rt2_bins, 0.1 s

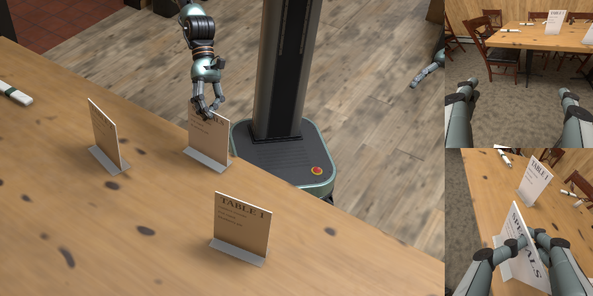R 516 -393 935, 77 4 -64, 36 -85 38, 0, tips 0 4 138, 12 16 149, -12 16 149. L 451 309 890, 71 -53 -47, -61 -79 -5, 126, tips 0 75 145, 12 -74 147, -12 -74 147. Camera 1600 -573 1858, -71 14 -69, 17 99 3

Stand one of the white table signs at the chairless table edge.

0 128 128 126 128 128 128 255 128 128 128 128 128 128 128 128 128 128 128 128 128 128 128 0 128 128 128 128 128 128 128 128 128
